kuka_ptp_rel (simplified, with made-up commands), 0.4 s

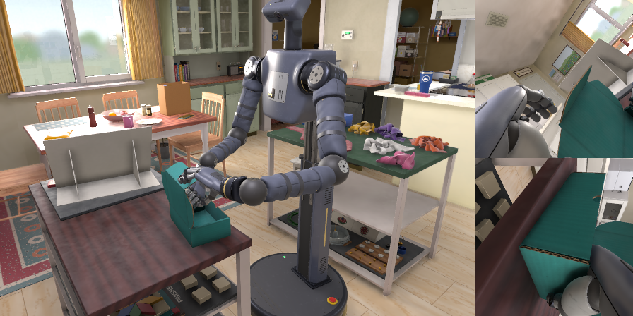R joints 14 10 -42 87 13 -33 -63, 552 17 847, 78 -9 -62, 8 100 -5, 6, tips 9 40 124, 20 61 124, 4 61 126, -13 61 122, -28 60 110. L joints 22 34 -5 75 115 -69 -92, 587 252 1025, 44 -60 -67, -17 67 -72, 66, tips 15 -6 124, 21 -87 125, 4 -87 126, -12 -88 121, -27 -90 109. Torso joints 811. Base. Camera 901 1135 1468, -44 -83 -34, -88 47 -2

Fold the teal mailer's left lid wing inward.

R: PTP_REL {A1 0.84, A2 0.12, A3 0.64, A4 3.24, A5 2.69, A6 -5.51, A7 1.86}
R: GRIP(29.6)
R: SET_thumb({thumb_x 2.3, thumb_y -19.6, thumb_z 0.4})
R: SET_index({index_x 0.0, index_y 15.9, index_z 1.1})
R: SET_middle({middle_x 0.1, middle_y 13.0, middle_z -0.4})
R: SET_ring({ring_x 0.4, ring_y 11.4, ring_z 0.0})
R: SET_little({little_x 0.4, little_y 10.9, little_z -0.3})
L: PTP_REL {A1 8.73, A2 1.47, A3 -6.14, A4 -12.71, A5 -6.63, A6 -2.14, A7 4.14}
L: GRIP(65.5)
